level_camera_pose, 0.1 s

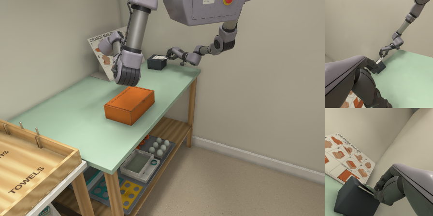R 35 597 1640, -63 57 53, -44 -82 36, 0, tips 15 40 124, 21 51 126, 5 52 124, -11 49 122, -28 49 109. L -185 511 1288, 17 94 30, -46 34 -82, 90, tips 15 6 124, 25 -99 125, 5 -99 125, -15 -99 122, -39 -97 106. Base. Camera 1430, 0 53 84, 100 1 0
R509649660437557553456418536000t500500500i500500500m500500500r500500500l500500500 L454628572517594530454534418090t500500500i500500500m500500500r500500500l500500500 B500500500

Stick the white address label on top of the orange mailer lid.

R512642658437557553456418537000t501509497i499494497m500499500r500496499 Li500501500
